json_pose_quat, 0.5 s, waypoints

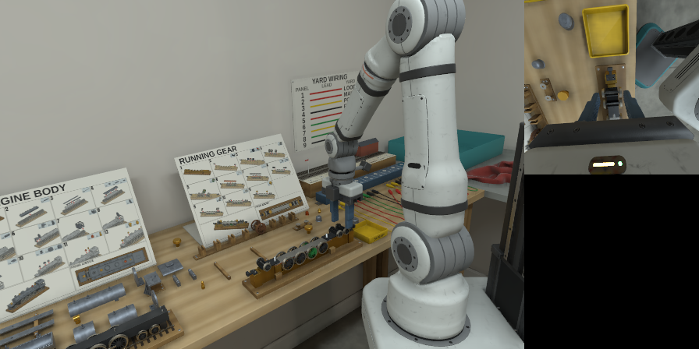R 193 -288 947, 0 0 -100, -63 78 0, 43. Base. Camera 289 590 1403, 13 -94 -33, -99 -11 -9
{"arm": {"position": [0.193, -0.288, 0.947], "rotation": [0.001, -0.335, 0.942, -0.001], "gripper": 0.043}, "base": [0.000, 0.000, 0.000]}

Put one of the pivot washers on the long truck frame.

{"arm": {"position": [0.225, -0.332, 0.951], "rotation": [0.001, -0.556, 0.831, -0.001], "gripper": 0.023}}
